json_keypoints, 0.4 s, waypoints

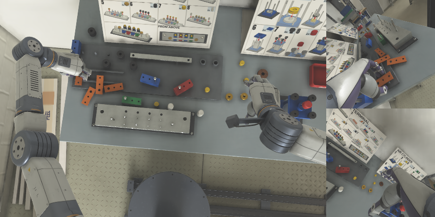R 498 -161 264, 0 0 -100, 100 1 0, 96, tips 15 -12 123, 21 106 124, 4 106 125, -13 107 122, -28 104 102. L 588 421 31, 0 0 -100, 0 100 0, 34, tips 15 -23 124, 24 -71 125, 6 -72 125, -10 -40 66, -22 -39 60. Camera 325 86 1078, 16 0 -99, 9 -100 1
{"right": {"points": [498.2, -161.4, 383.8, 439.8, -161.8, 264.0, 555.8, -161.1, 263.7], "thumb": [15.0, -12.1, 123.1], "index": [21.1, 105.7, 124.2], "middle": [4.0, 106.4, 125.3], "ring": [-12.5, 106.8, 121.6], "little": [-28.1, 104.4, 102.2]}, "left": {"points": [588.7, 420.6, 150.7, 588.2, 447.7, 30.8, 588.3, 393.8, 30.7], "thumb": [15.1, -22.7, 124.3], "index": [23.6, -71.4, 125.5], "middle": [6.0, -71.8, 125.2], "ring": [-9.7, -40.3, 66.1], "little": [-21.6, -39.0, 59.9]}}

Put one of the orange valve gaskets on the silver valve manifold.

{"right": {"points": [498.0, -161.6, 384.0, 439.7, -161.9, 264.1, 555.7, -161.3, 263.9], "thumb": [14.9, -12.0, 123.1], "index": [21.1, 105.6, 124.3], "middle": [3.9, 106.3, 125.3], "ring": [-12.6, 106.7, 121.6], "little": [-28.1, 104.3, 102.2]}, "left": {"points": [588.4, 419.9, 151.7, 588.1, 441.7, 31.6, 588.2, 396.7, 31.9], "thumb": [15.1, -27.7, 124.3], "index": [23.6, -66.4, 125.5], "middle": [6.0, -66.8, 125.2], "ring": [-9.8, -40.3, 66.0], "little": [-21.4, -38.9, 60.1]}}
